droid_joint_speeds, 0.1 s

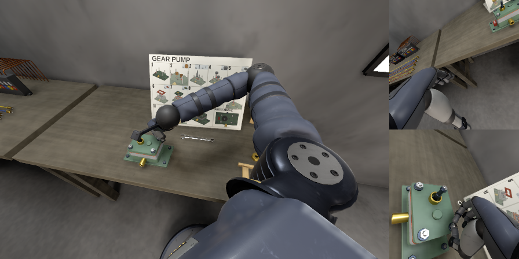R joints 89 54 -103 127 43 -73 85, 490 -183 946, 0 0 -100, 100 -4 0, 2, tips 14 34 107, 19 58 109, 7 45 63, -10 43 56, -22 42 51. L joints 82 101 -68 121 105 -65 -10, 400 399 1093, 0 0 -100, -87 50 0, 96, tips 15 12 123, 21 -106 124, 4 -106 125, -13 -107 122, -28 -104 102. Torso joints 708. Base. Head -42 48. Camera 109 -52 1418, 50 -45 -74, -67 -74 0

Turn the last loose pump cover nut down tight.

[0.00, 0.08, -0.01, 0.01, 0.00, 0.22, -0.28, 1.00, 0.000, 0.000, 0.000, 0.000, 0.000, 0.000, 0.000, 0.000, 0.000, 0.000, 0.000, 0.000, 0.000, 0.000, 0.000, 0.00, 0.00, 0.00, -0.01, 0.00, 0.00, -0.01, 0.00, 0.000, 0.000, 0.000, 0.000, 0.000, 0.000, 0.000, 0.000, 0.000, 0.000, 0.000, 0.000, 0.000, 0.000, 0.000, 0.000, 0.000, 0.000, 0.00, 0.00, 0.00]
